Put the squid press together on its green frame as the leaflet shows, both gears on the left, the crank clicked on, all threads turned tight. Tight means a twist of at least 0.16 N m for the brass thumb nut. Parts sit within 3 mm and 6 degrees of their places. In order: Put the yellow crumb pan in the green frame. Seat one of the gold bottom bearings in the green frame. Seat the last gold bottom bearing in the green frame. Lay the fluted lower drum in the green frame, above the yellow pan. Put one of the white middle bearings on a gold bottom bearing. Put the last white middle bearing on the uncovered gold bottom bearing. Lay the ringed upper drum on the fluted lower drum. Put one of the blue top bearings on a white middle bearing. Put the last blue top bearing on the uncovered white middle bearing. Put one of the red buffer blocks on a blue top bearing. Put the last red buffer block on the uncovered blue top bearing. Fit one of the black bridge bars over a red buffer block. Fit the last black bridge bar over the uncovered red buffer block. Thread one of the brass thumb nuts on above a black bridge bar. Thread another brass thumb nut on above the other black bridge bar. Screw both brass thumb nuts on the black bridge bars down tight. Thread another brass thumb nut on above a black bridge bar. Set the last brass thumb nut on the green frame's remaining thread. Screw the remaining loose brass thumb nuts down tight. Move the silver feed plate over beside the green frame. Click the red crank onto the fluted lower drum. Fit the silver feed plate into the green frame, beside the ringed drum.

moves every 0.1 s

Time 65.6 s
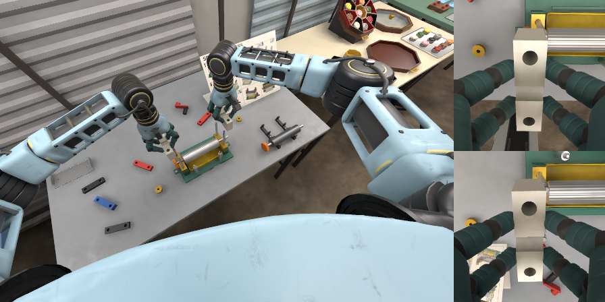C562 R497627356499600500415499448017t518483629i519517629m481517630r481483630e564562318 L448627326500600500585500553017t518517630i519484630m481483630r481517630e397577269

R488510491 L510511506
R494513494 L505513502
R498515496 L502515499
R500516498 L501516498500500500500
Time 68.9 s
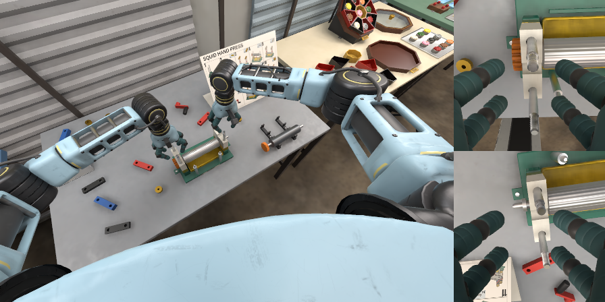C562 R500634353498600501407498462040t518472631i519528631m481528631r481472631e566566317 L449641328500600499588500548042t518529631i519471631m481471631r481529631e401582270

R570453494498537499500m500503500r500497500 L478457500497510501500t500504500
R582474496498541499500t500496500i500505500m500504500r500496500 L469464497497510501500t500505500i500494500m500494500r500506500
R588495499498544499500 L461474493496511501500
R588513503498546499500t500496500i500505500m500505500r500495500 L457484488496512501500t500505500i500494500m500494500r500506500
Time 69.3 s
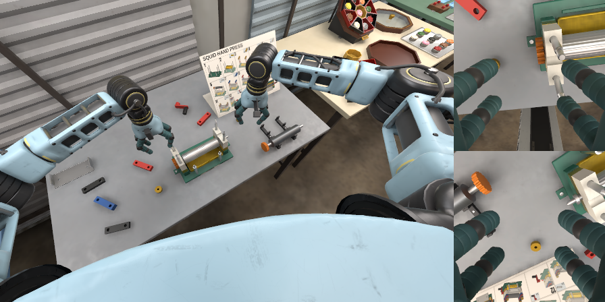C562 R525626353498600501400498507048t518468631i519532631m481532631r481468631e587561311 L439630327499600496593503537052t518534631i519466631m481466631r481535631e394576268

R586528507499547499500e546501471 L454493483496513501500t500504500
R581540511499547499500t500496500i500504500m500505500r500495500 L454501479496513501500t500506500i500494500m500494500r500506500
R576549514499546499500i500503500m500503500 L454507477496513501500
R569556518500543499500t500496500i500504500m500504500r500496500 L456511475496513500500t500506500i500494500m500494500r500506500
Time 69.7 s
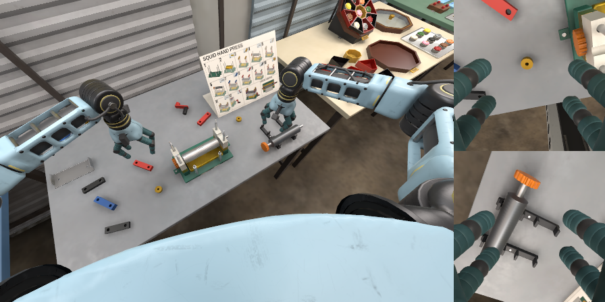C562 R551639357498600500417499556056t518464631i519536631m481536631r481464631e600563303 L424631321497600492597505523064t518540631i519460631m481460631r481540631e387572261

R562562521500539499500 L457513474496514500500t500504500r500504500
R552561521500533499500 L459515473496514500500t500505500i500494500m500494500r500506500
R540555519501526499500 L460518473495514500500r500504500
R526542514501518499500i500501500 L461519472495514500500t500505500i500494500m500494500r500506500
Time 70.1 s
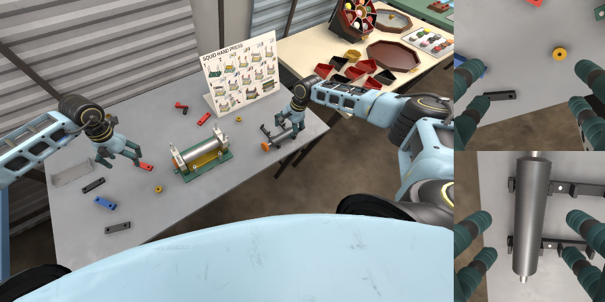C562 R566657363499600499440500580060t518461631i519538631m481538631r481462631e599570301 L412635314496599489599505509074t518545631i519455631m481455631r481545631e381570251

R514525508 L462521472496514500500r500504500
L462522471496514500500t500506500i500494500m500494500r500506500
L463523471496514500500t500504500r500504500
L464524471496513500500t500505500i500494500m500494500r500506500
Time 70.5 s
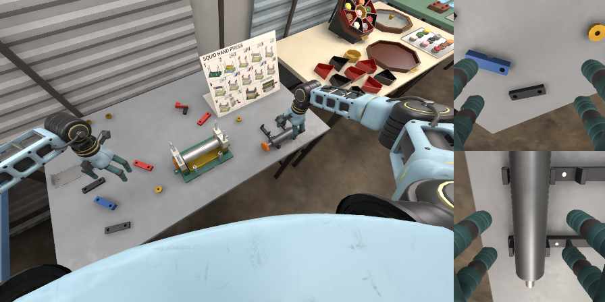C562 R570663365499600499447500585061t518461631i519538631m481538631r481462631e596573302 L398643304494599484599504491086t518551631i519449631m481449631r481551631e378568243

L465525472496513499500m500496500
L466526473496512499500t500505500i500494500m500494500r500506500
L467528473496512499500m500496500
L468529474496511500500t500506500i500494500m500494500r500506500
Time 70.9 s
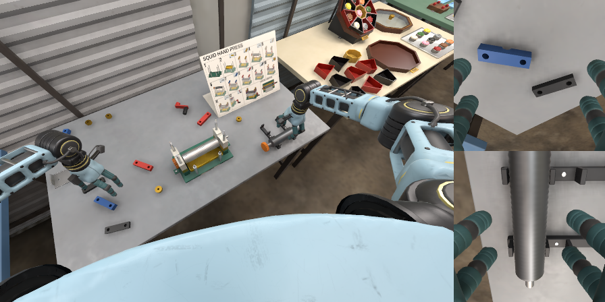C562 R570663366499600500447500585061t518461631i519539631m481538631r481462631e596573302 L387652295493598480597502477097t518556631i519443631m481443631r481557631e377567238

L469530474497511500500i500496500
L471529476497510500500t500505500i500495500m500495500r500505500
L474528478497508499500
L478525482498507499500
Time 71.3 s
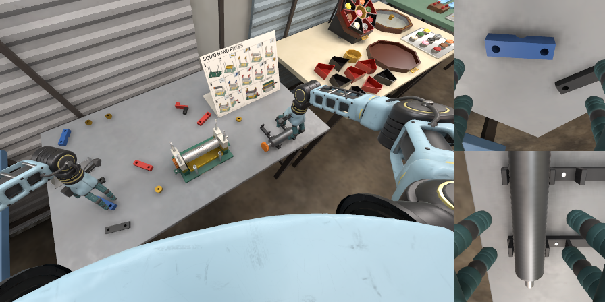C562 R570663366499600500447500585061t518461631i519539631m481538631r481462631e596573302 L378662288492597477594500467108t518562631i519438631m481438631r481562631e377568235

L482521485499505500500
L488515489499504500500
L493509493
hold
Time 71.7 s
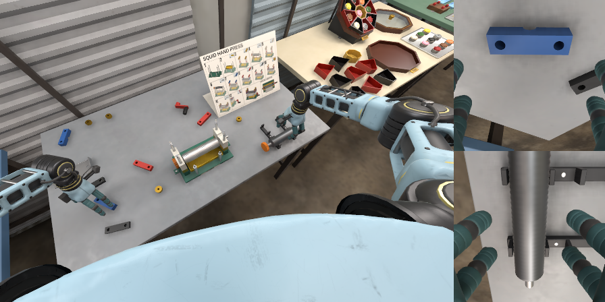C562 R570663366499600500447500585061t518461631i519539631m481538631r481462631e596573302 L374667285491597476593499463109t518562631i519437631m481438631r481562631e377569235

hold
hold
hold
R500509499t500501500i500499500m500499500r500501500 L501508499t500498500i500504501m500504501r500496501
R500518499501501499500 L501517498501500501500t500492502i500513503m500513503r500487503
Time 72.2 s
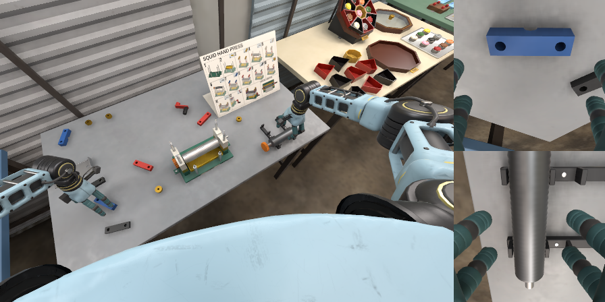C562 R570664366499600500447500585061t518461631i519538631m481538631r481462631e596573303 L374667285491597477593500463108t518562631i519438631m481438631r481562631e377570235

R500525499t500506499i500491499m500491499r500509499 L501526497t500495501i500509502m500509502r500491502
R500526500t500501500i500499500m500499500r500501500 L500529496t500487503i500521503m500521503r500479503
R500525500t500508500i500488499m500488499r500512499 L500528496t500499500i500501500m500501500r500499500
R500523499t500499500i500502500m500502500r500498500 L500523497t500490501i500514501m500514501r500486501
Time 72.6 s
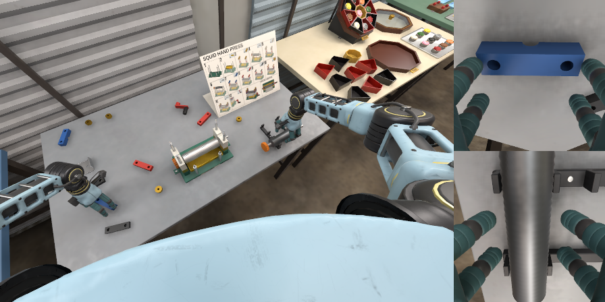C562 R570673366500600500448500585049t518467631i519532631m481532631r481468631e591577303 L374677284490597477593500463086t518553633i519450634m481453634r481547634e379574237

R500515499t500499500 L500515497t500508497i500487496m500487496r500513496
R500508498 Lt500507497i500488496m500488497r500512497
Lt500509497i500487496
Rt500506500i500494500m500494500r500506500 Lt500497499i500501498m500501498r500499498
